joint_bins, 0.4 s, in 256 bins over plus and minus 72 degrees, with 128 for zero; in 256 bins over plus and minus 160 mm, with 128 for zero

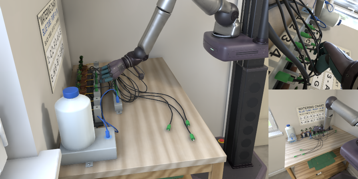R joints -22 62 -17 95 -17 -55 -54, 718 130 958, 90 -24 -36, 27 96 3, 11, tips 17 28 107, 18 66 108, 6 43 74, -10 40 66, -22 39 60. Torso joints 772. Base. Camera 682 1354 1493, -9 -89 -44, -99 13 -5

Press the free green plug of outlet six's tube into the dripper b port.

128 127 128 129 128 128 128 28 128 128 128 128 128 128 128 128 128 128 128 128 128 128 128 128 128 128 128
